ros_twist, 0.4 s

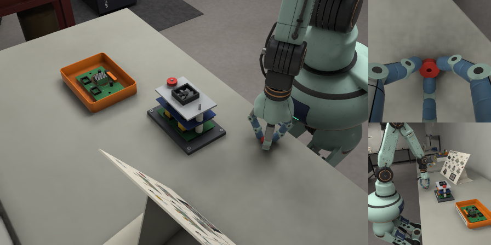R 253 146 18, 1 0 -100, -30 95 0, 23, tips 0 -20 146, 17 9 146, -16 9 147. Base. Camera 751 629 732, -34 -63 -70, -88 48 0

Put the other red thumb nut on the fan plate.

twist: {linear: {x: 0.043, y: -0.032, z: 0.122}, angular: {x: -0.01, y: 0.00, z: 0.44}}
gripper: {position: 0.008}
thumb: {thumb_x: 0.000, thumb_y: 0.000, thumb_z: 0.000}
index: {index_x: 0.000, index_y: 0.000, index_z: 0.000}
middle: {middle_x: 0.000, middle_y: 0.000, middle_z: 0.000}
cmd_vel: {linear: {x: 0.000, y: 0.000}, angular: {z: 0.000}}
